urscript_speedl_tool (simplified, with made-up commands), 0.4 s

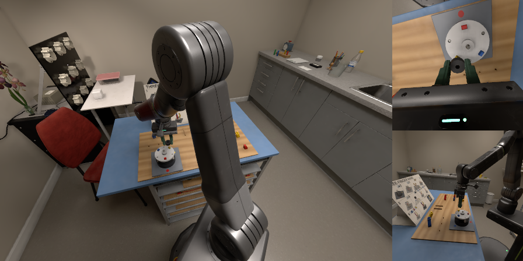R -143 538 491, 1 100 0, -99 1 -12, 27. Base. Head 31 43. Camera 675, 0 68 73, 100 0 0

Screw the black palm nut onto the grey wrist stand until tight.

speedl(in_tool([0.053, 0.054, 0.018, 0.00, -0.02, -0.41]), a=5)
rq_move(217)
set_base([0.000, 0.000, 0.000])
set_head([0.00, 0.00])
